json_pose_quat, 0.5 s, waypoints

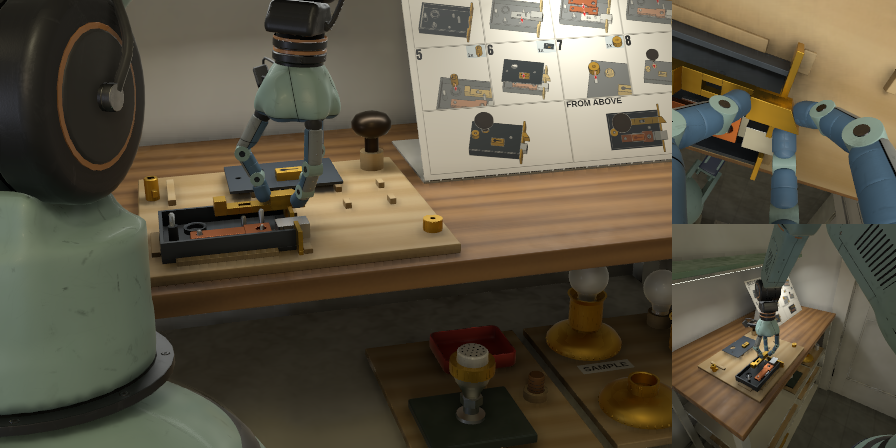R 480 -69 56, -5 8 -100, 12 -99 -8, 23, tips 0 -34 147, 12 8 149, -8 5 148. Base. Camera -511 -247 424, 92 12 -38, 12 -99 -3
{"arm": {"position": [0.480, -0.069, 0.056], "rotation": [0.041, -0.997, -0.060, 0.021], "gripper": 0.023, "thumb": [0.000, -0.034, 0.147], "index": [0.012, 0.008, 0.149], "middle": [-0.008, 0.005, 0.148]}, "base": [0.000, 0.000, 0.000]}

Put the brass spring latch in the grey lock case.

{"arm": {"position": [0.480, -0.070, 0.040], "rotation": [0.042, -0.997, -0.060, 0.021], "gripper": 0.008, "thumb": [0.000, -0.021, 0.142], "index": [0.004, -0.006, 0.142], "middle": [-0.003, 0.002, 0.145]}}
